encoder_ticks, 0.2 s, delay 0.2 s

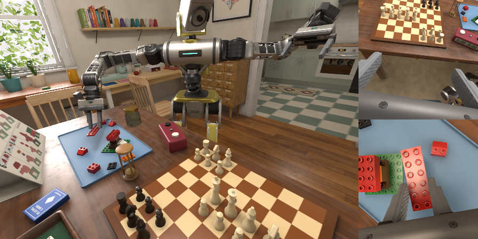R joints 55 85 -68 110 -101 56 9, 436 -390 98, 39 12 -91, 30 -95 0, 31. L joints 102 126 -71 115 -46 80 -45, 266 434 352, 62 -50 -61, -65 -76 -5, 110. Torso joints 360. Base. Camera 986 155 428, -87 -23 -43, -23 97 -6
2676,3015,1278,3300,900,2683,2152,31,3203,3479,1244,3361,1520,2963,1536,110,360,0,0,2048

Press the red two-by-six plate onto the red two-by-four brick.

2769,2887,1220,3386,743,2804,2476,0,3204,3480,1243,3362,1520,2962,1535,110,361,0,0,2048
